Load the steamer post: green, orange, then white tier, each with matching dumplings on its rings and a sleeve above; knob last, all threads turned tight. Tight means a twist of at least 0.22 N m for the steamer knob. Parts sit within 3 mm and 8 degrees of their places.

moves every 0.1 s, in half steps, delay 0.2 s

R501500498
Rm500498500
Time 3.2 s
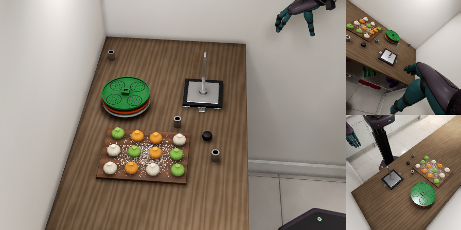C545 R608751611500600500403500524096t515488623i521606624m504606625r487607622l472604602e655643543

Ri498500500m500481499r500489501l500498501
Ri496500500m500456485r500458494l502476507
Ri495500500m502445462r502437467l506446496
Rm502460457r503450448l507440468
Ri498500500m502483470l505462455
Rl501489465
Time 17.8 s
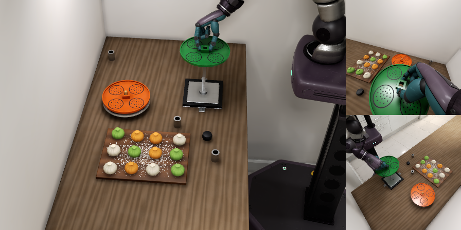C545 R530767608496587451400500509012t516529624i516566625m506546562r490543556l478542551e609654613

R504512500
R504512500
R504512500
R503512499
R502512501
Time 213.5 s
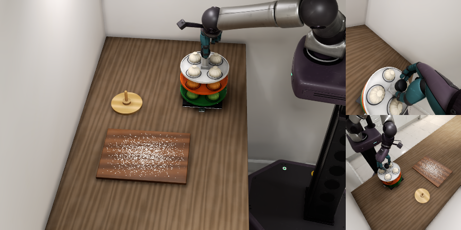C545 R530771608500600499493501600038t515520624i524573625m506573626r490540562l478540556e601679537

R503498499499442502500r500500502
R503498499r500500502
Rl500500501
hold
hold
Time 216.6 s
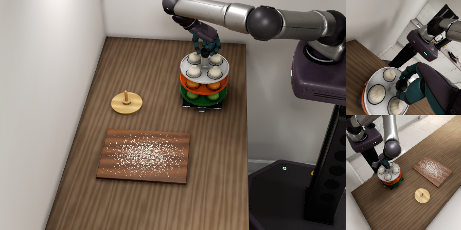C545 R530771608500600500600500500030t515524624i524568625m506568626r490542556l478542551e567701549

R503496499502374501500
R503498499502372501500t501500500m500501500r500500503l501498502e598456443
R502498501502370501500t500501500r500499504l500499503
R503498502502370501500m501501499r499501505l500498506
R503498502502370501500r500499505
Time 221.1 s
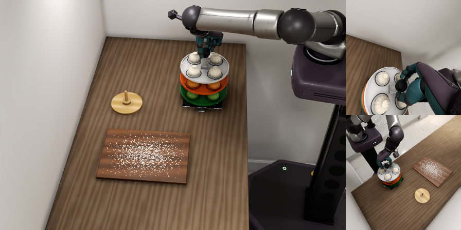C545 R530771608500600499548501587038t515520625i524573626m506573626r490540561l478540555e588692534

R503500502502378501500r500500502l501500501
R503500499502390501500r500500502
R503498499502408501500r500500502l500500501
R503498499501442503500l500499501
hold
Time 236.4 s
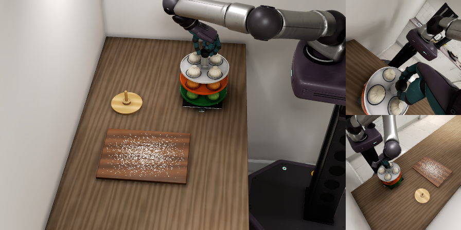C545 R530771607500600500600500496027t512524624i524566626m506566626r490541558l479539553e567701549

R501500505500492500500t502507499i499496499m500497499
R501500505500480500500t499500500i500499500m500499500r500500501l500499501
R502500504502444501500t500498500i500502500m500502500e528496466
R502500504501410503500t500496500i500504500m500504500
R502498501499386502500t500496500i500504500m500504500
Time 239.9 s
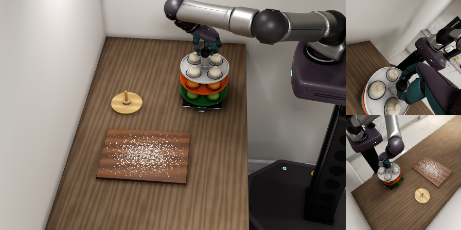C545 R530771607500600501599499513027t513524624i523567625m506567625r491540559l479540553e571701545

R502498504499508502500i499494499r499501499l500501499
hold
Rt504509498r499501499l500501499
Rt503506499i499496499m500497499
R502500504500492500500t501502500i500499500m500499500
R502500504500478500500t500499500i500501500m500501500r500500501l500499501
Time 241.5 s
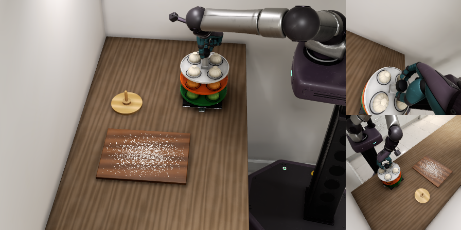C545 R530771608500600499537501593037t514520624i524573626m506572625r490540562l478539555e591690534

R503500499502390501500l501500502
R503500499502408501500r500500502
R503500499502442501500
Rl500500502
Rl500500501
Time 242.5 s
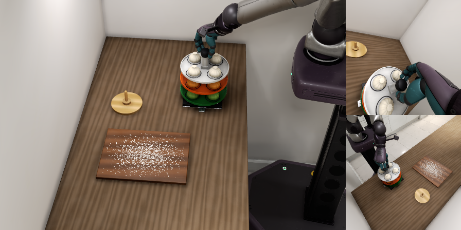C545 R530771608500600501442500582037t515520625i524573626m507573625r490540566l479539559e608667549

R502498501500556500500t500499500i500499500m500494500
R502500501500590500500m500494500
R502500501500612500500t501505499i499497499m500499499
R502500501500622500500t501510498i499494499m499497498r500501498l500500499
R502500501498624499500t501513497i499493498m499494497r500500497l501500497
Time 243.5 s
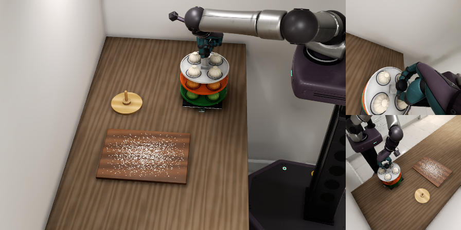C545 R530771608499600500559500581028t514524624i524566625m506567625r490540563l479539556e586694535

R503498502498608499500e427528561
R503498502497590501500r500501497l500501498e447510557
R503498502497558501500
hold
Rt502511498i499494499r499501499l500501498
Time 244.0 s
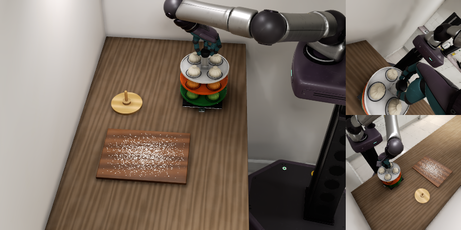C545 R530771608500600501600500507028t514524624i524566625m506567625r490540559l479540553e569702547

Rt502508498i499495499m500495498
Rr500501499l500501499
Rt501506499i499496499m500496499
R501498503500492500500t500502500i500499500m500499500
R501498503500480500500t500499500i500501500m500501500r500499500
R502498501500444500500t500497500i500503500m500503500l500499500
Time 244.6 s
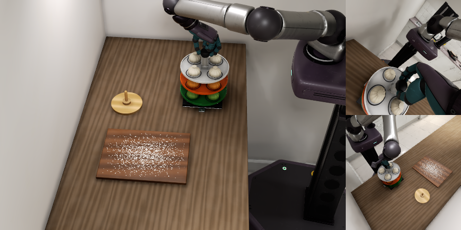C545 R530771608500600500600500495028t514523624i524566626m506567625r490542556l478542551e567701549

R503500502499410502500t500496500i500504500m500504500
R504500500500386500500
R504498500502378501500t500499500i500504500m500503500r500499502l500500502
R502498501502376501500t501501500r500499506l501499503
R502496501502376501500i500501500r500500505l501498506
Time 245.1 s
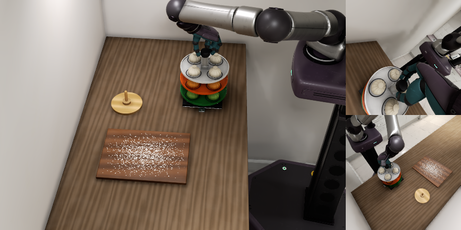C545 R530772608500600499591501541037t514519624i524571626m506571626r490541556l478541551e574698542

R502498501502376501500r500500503l501499505
R503498502502374501500r500500502
R503498502502374501500r500500502l500500502
R503498502502378501500r500500502l500500502
R503500499502390501500r500500502
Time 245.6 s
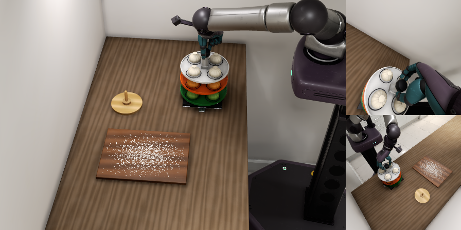C545 R530771608500600499519501598037t515520624i524573626m506573626r490540562l479539557e596684536

R503500499502410501500r500500502
R503498499501442503500
hold
hold
hold
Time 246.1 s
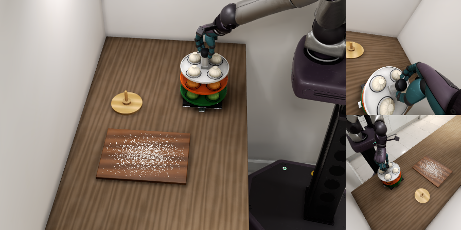C545 R530771608500600500445501584038t515520624i524573626m506573626r490540565l478539559e608666550

hold
R502500504500508500500t500505500i500494500m500494500
R502500504500520500500
R503500502500550500500t500505500i500493500m500494500
R503500502500580500500t500499500i500499499m500494499
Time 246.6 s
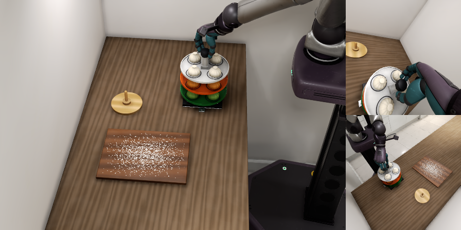C545 R530771608500600500443500582035t515521624i524571626m506572626r490540565l478539559e608666550

R502500501500600500500t502507499i499496499m500496499
R500500500500602500500t503514497i499493498m500495498r500500498l501500498
R502500501500588500500t503521495i499490498m500493497r500500497
R501498503498572499500l501500497
R501498503498560499500t504520495i498489498m500491497r500500497
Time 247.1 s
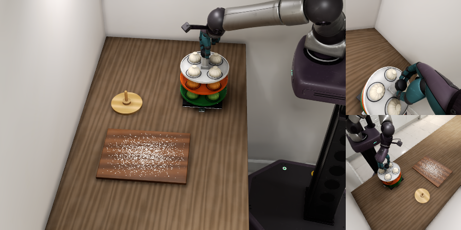C545 R530771608500600500497500600027t514524624i524567625m506566626r490540565l479539559e601681536

R501498503498554499500i498490497r500500497l500500498
R501498503500554500500r500500497l500500498
R501498503500554500500
R501498503500554500500t506520494r500501497l500501498
R501498503497554501500
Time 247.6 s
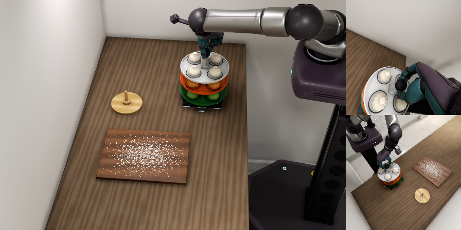C545 R530771607500600500545500590026t513525624i524566626m507565626r491540560l479539555e590691534

R501498505497554501500m499491496l500501498
R501498505497554501500r499501498l500501498
R501498505500554500500
R501498505500554500500
R501498505500554500500t505520495i499489497m500492497r500502499l500501499e460522527
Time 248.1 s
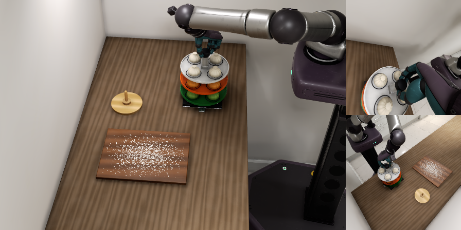C545 R530772607500600500577500564026t514525624i524567625m506565625r490541557l479541552e580696538

R501498505499554502500
R501498505499554502500
R503498507499554502500
R503498507500554500500
R503498507500550500500
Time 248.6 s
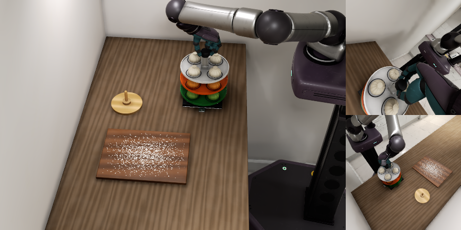C545 R530772607500600500596500527026t514525624i524566625m506565625r490543556l478542551e572700544

R503498507500534500500
R503498507499518502500
hold
hold
hold
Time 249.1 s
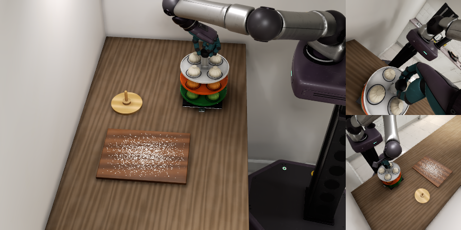C545 R530772607500600500600500496026t514525624i524566625m506565625r490543556l478542551e567701549

R503498507500492500500t503510498i499495499m500496499
R503498507500478500500t500499500i500499500m500499500
R503498507499444502500t500498500i500502500m500502500e526494469
R503498507499410502500t500496500i500504500m500504500
R502498504499386502500t501496500i500506500m500507500r500499502l500499501
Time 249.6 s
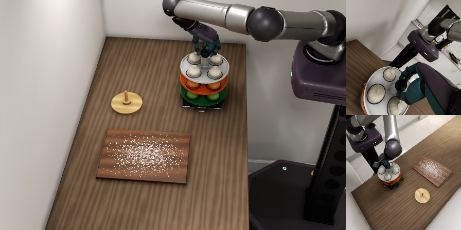C545 R530772607500600500600500503028t514523624i524567626m506566626r490543556l478542551e568701549

R502498501500376500500m500507500r500496503l501497503
R502498501502374501500t501500500m500504500r500498506l501497505
R503498502502374501500i499500500m500501500r500499504l501499506
R503498502502376501500r500500503l500500504e600440474
R503498502502376501500t500501500r500500502l500500503
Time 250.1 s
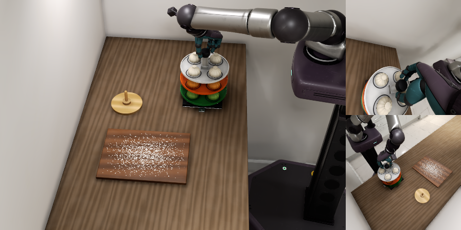C545 R530772608500600499562501578039t515519624i524573626m506574626r490540560l479539555e582694537

R502498501502376501500m501499500r500500502
R502498501502378501500r500500502l500500502
R503498502502390501500r500500502
R503498502502408501500r500500502
R503500499501442503500r500500502l501500500
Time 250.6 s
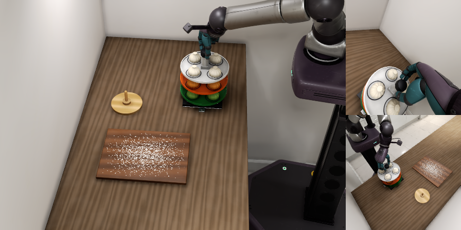C545 R530771608500600499473501596037t515520624i523573626m507573626r490540564l478539559e603677538

R503500499499472502500
hold
R502498501
hold
R502498504500502500500t500505500i500494500m500494500
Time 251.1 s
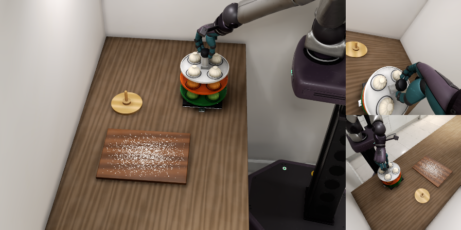C545 R530771607500600500442500581037t515520624i523573626m507573626r490540566l479539559e608666550

R502498504500508500500
R502500501500518500500t500505500i500494500m500494500
R502500501500532500500t500499500i500499500m500494500
R502500501500544500500t501505499i500496499m499497499
R503500502500550500500t502513497i499493498m499495497r500500498l500500498
R503500499500552500500t502520495i499491497m499492496r500500497
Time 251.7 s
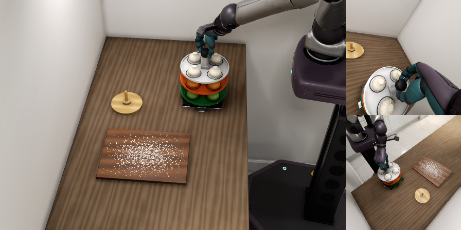C545 R530771608500600500450500587030t514522625i524568626m507567626r490540566l479539559e607669546

R503498502500554500500t502520495i499491498r500500497l501500497
R503498502500554500500i499490498m500491497r500500497
R503498502500554500500r500500497l501500498
R503498502500554500500r500500497l500500498
R503498502500554500500t503519495r500500497l500500498
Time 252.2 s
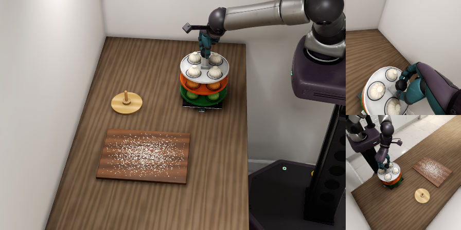C545 R530772608500600500488500599027t514524624i524567626m506567625r490540563l479539556e602680536

R503498502500552500500
R503498502500552500500i498491497r500501497l500501498
R503498502498552499500
R502498504498554499500
R503498502498554499500r499501499l500501499
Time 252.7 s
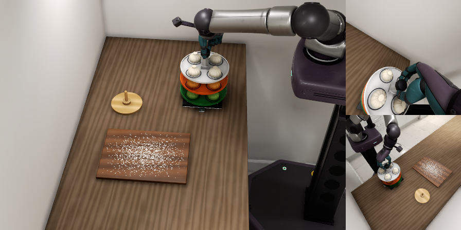C545 R530771608500600500529500596027t514524624i524566626m507567625r491540559l479540553e594689533

R503498502500554500500
R503498502500554500500
R503498502500554500500t504520495r500501499l500501499
R503498502500554500500
R503498502500552500500
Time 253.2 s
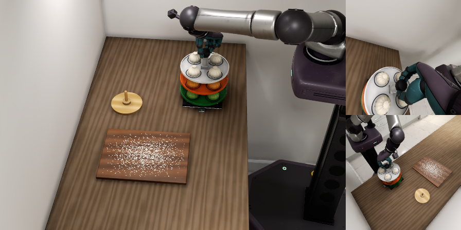C545 R530772608500600500566500575027t514524624i524566625m507567625r490541557l478541552e584695536

R503498502498552499500
R503498502497554501500t506520495r500501500
R503498502499554502500e462520528
R503498502500554500500
R503498502500554500500
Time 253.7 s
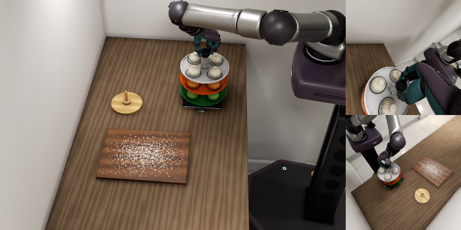C545 R530772608500600500590500543027t513524624i524566625m507567625r490542556l478542551e575699541

R502498504500554500500
R502498504499550502500t508520495
R503498502499536502500
hold
Rt510520495m499489496
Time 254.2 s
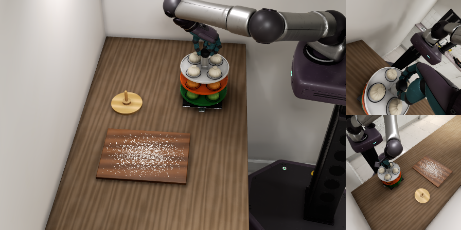C545 R530772608500600500600500503027t512524624i524566625m507567626r490543556l478542551e568702548

hold
hold
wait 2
Rt511520495
hold
hold
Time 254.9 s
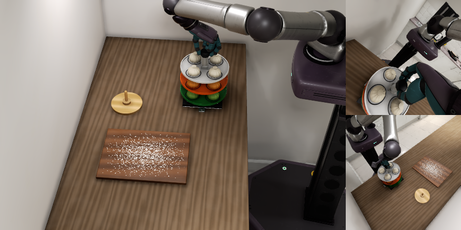C545 R530772608500600500600500496027t513524624i524566625m507567625r490543556l478542551e567702549

R503498499500494500500t504510498i499495499m500495498
R503498499500482500500t498500500i500500501m500499500
R503498499500450500500t498498500i500502500m500502500
R503498499500420500500t498496500i500504500m500504500e542490455
R503498499500398500500t498496500i500504500m500505500
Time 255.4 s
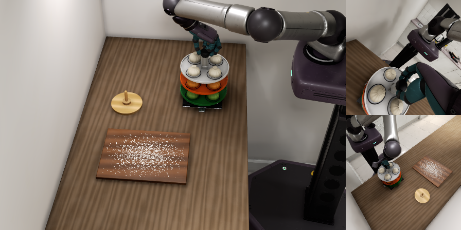C545 R530772608500600500600500500028t515524625i524566626m507568626r490543556l478542551e568702548

R503498502500390500500i500503500
R503498502500388500500t500500499i500503500r500499502l500499501
R503498502500386500500t501501500r500498504l501498505
R502498501502386501500t502501500r500499503l500499503e592452465
R502498501502390501500r500499506l501499505
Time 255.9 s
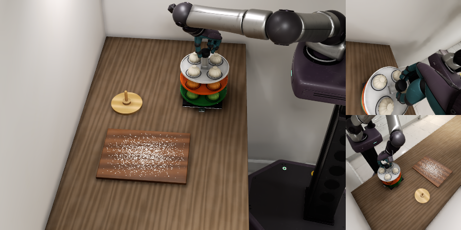C545 R530771608500600499575501566038t513519624i524571626m507573626r490542556l478542551e581696538

R502500501502402501500i499500500l500499504
R503500499502418501500r500499505
R503500499502448501500r500500502l500500502
R503498499502474501500r500500502
R502498501l501500501
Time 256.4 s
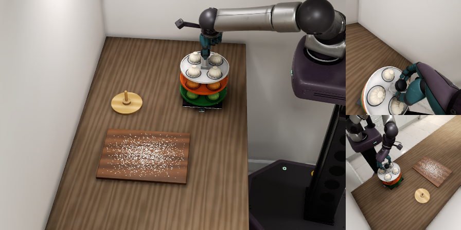C545 R530771608500600499506501600038t515520624i524573626m507573626r490540564l478539558e599684534

hold
hold
R503500502500508500500t500505500i500494500m500494500
R503500502500518500500
R501500503500532500500t500505500i500494500m500494500
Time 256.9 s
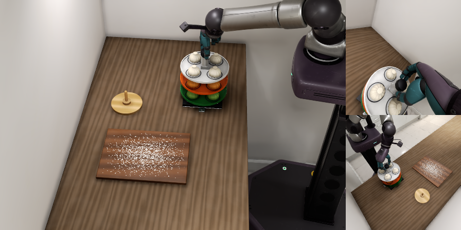C545 R530771607500600500494500600037t515520624i523572626m507573626r490540566l479539559e601681535

R502498501500542500500t500501500i500497499m500498499
R502498501500550500500t502508498i499495498m499496498r500500499l500500499
R503498502500552500500t503515496i499493498m499493497r500500497l500500497
R503498502500552500500t503514497
R503498502500552500500t504514497i499492498m500494498r500500497l501500497
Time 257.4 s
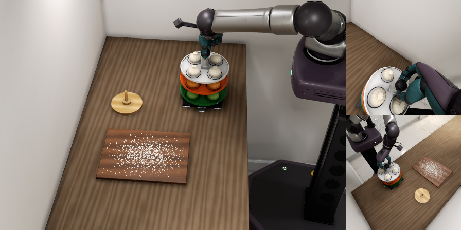C545 R530771608500600500522500597028t514524624i524568625m506567625r490540566l479539559e596687533

R502498504498552499500t506516496i499492498m500493498r500500497
R502498504497552501500t507517496i498491498l501501498
R502498504497552501500t509517496r500500497l500500498
R502498504500550500500t511517496l500500498
R502498501500540500500m500492497r500500497l500500498
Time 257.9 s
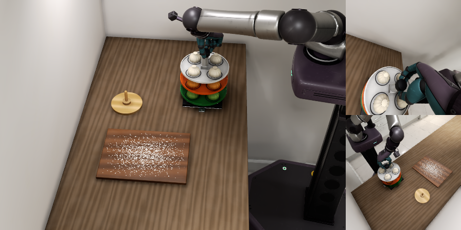C545 R530772607500600500558500581025t509526624i524566625m506566625r491540561l479540555e587694534

R503498502500530500500t513518495l500501498
R502498504499522502500
R502498504499520502500t514518495r499501499l500501499
R502498504497520501500
R503498502500496500500t516518495i498491497l500501499
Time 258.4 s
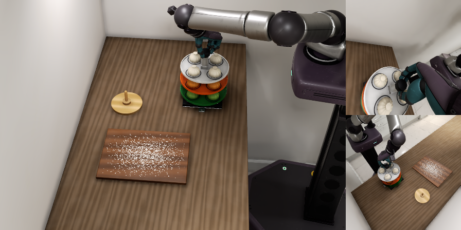C545 R530772607500600500577500564025t509526623i524566625m507566625r491540558l479541552e580697537

Rm499492497r500501499
hold
hold
Rr500502499
Rt509511498i498494499m500496499r500501500
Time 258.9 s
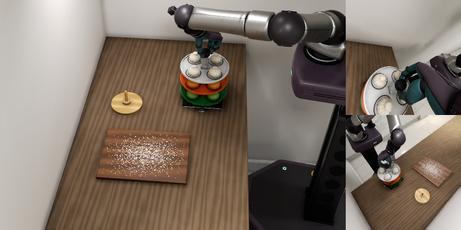C545 R531772607500600501576499565025t511526624i525567625m506566625r490542556l478542551e581697537

Rt502502500i500499500m500499500r500499500
Rt500498500i500502500m500502500
Rt501496500i500504500m500504500
Rt502493500i500508500m500509500r500500502l500499501
Rt504489500i500511500m500511500r500499504
R502500501t504492500i499508500l500498505
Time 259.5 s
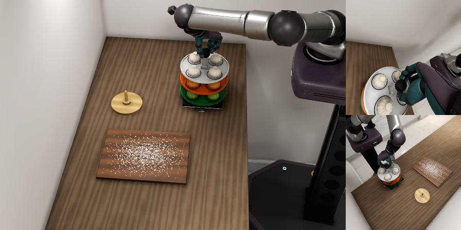C545 R530771607500600501576500564033t510522624i525570625m506569625r490541556l478542551e580697537

Rt503497500r500499506l500499504
Rl501498504
Rr500500504l501499503
R503494502
R503480502r500500502l500500502
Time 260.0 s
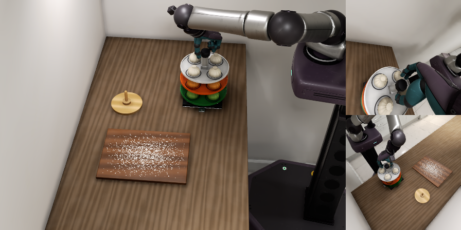C545 R530772607500600501577500564050t514514624i524579625m506579625r490540564l479539556e580697537

R506460501
R512432500l500500501
R524416498
R543414496
R565426493
